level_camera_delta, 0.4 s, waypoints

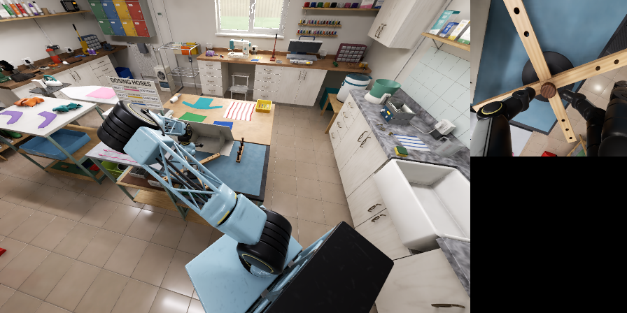R -304 825 726, 0 100 1, 16 1 -99, 48, tips 0 -37 176, 30 121 160, 0 34 178, -30 125 157. Base. Camera 947, 0 73 68, 100 0 0

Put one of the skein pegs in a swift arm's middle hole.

R537399528499495499499t500501500i500504496m500500500r500499500 B500500500
